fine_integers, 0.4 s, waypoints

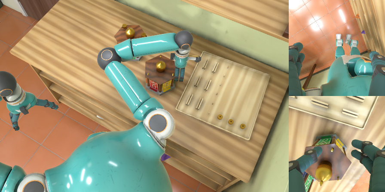R 302 -476 186, 0 -1 -100, -82 58 -1, 58, tips 0 -38 146, 12 37 147, -12 37 147. L 301 146 376, 0 0 -100, 0 -100 0, 126, tips 0 75 145, 12 -74 147, -12 -74 147. Base. Camera -225 -51 1257, 41 -19 -89, -47 -88 -3
30212,-47595,18624,14447,-27834,147,5802,0,-3841,14583,1151,3667,14656,-1152,3674,14662,30052,14591,37586,-31397,-2,-31,12610,0,7515,14544,1152,-7408,14653,-1151,-7408,14653,0,0,0

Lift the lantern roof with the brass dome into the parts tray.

38170,-43425,20543,14452,-27887,119,5846,0,-3899,14576,1151,3750,14652,-1152,3698,14661,30053,14603,37602,-31405,-3,-34,12610,0,7515,14544,1151,-7409,14653,-1152,-7409,14653,-5,-1,0
